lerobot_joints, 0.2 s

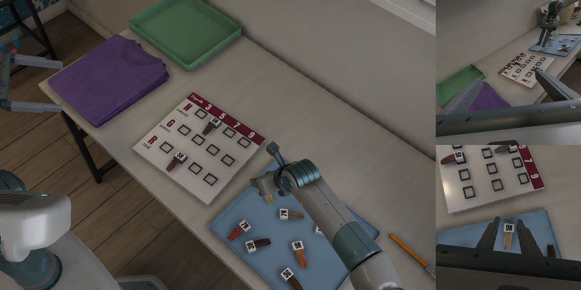R joints 91 42 -96 111 -91 55 1, 611 -84 59, 18 46 -87, 92 -38 -1, 42. L joints -17 48 72 131 -66 85 -26, 371 457 258, 74 -58 -34, -65 -75 -14, 128. Torso joints 561. Base. Camera 100 -334 1103, 42 34 -84, 66 -75 2
{"right_j1.pos": 90.8, "right_j2.pos": 42.2, "right_j3.pos": -96.0, "right_j4.pos": 110.7, "right_j5.pos": -91.4, "right_j6.pos": 54.9, "right_j7.pos": 1.2, "right_grip.pos": 33, "left_j1.pos": -17.1, "left_j2.pos": 47.7, "left_j3.pos": 72.3, "left_j4.pos": 131.5, "left_j5.pos": -66.4, "left_j6.pos": 84.9, "left_j7.pos": -26.2, "left_grip.pos": 100, "t1.pos": 561.0, "forward.pos": 0.0, "left.pos": 0.0, "turn_left.pos": 0.0}

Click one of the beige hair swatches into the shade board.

{"right_j1.pos": 90.3, "right_j2.pos": 42.7, "right_j3.pos": -96.0, "right_j4.pos": 110.0, "right_j5.pos": -90.7, "right_j6.pos": 54.6, "right_j7.pos": -2.0, "right_grip.pos": 33, "left_j1.pos": -17.1, "left_j2.pos": 47.7, "left_j3.pos": 72.3, "left_j4.pos": 131.5, "left_j5.pos": -66.4, "left_j6.pos": 84.9, "left_j7.pos": -26.2, "left_grip.pos": 100, "t1.pos": 561.1, "forward.pos": 0.0, "left.pos": -0.1, "turn_left.pos": 0.0}
